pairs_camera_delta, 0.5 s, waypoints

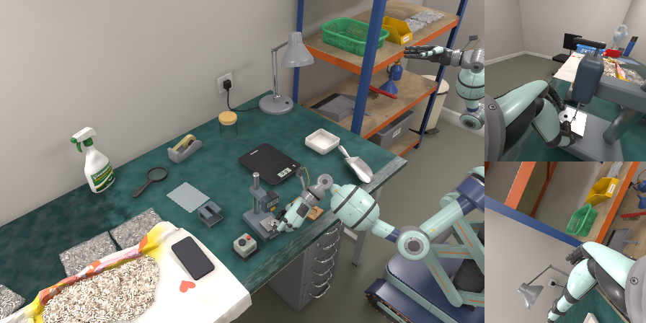R 668 -424 1524, -100 4 -6, -7 -43 90, 96, tips 15 -12 123, 21 106 124, 4 106 125, -13 107 122. L 109 211 1323, -60 45 66, 31 -63 71, 14, tips 17 -26 106, 18 -65 108, 6 -44 66, -10 -42 59. Camera 1072, -4 -76 -65

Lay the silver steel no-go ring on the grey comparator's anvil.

R: position x=+0 y=+0 z=+0 | L: position x=-4 y=+0 z=+2 grip=-3 thumb thumb_x=+0 thumb_y=-1 thumb_z=+0 index index_x=+1 index_y=+3 index_z=-1 middle middle_x=+0 middle_y=+0 middle_z=+0 ring ring_x=+0 ring_y=+0 ring_z=+0
